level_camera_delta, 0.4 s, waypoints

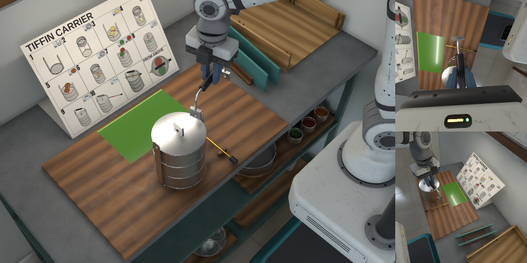R 31 805 800, 0 100 1, 87 0 -50, 17. Base. Camera 1105, 0 79 62, 100 0 0

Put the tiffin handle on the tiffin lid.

R441508444500532501483 B500500500
